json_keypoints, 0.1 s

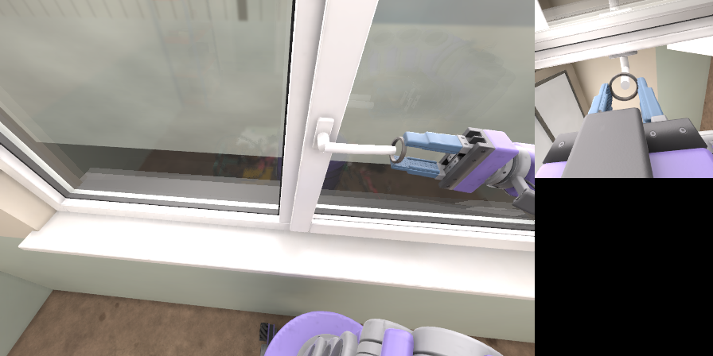R 344 -68 640, 17 98 0, 1 0 -100, 42. Base. Head 5 48. Camera 50 144 879, 66 6 -74, 9 -100 0
{"arm": {"points": [323.4, -186.0, 640.4, 344.0, -67.7, 670.8, 344.4, -67.9, 609.3]}, "base": [0.0, 0.0, 0.000], "head": [0.087, 0.839]}

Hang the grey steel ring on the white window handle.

{"arm": {"points": [322.6, -162.7, 639.7, 343.7, -44.5, 665.1, 344.0, -44.8, 613.1]}, "base": [0.0, -0.2, 0.000]}
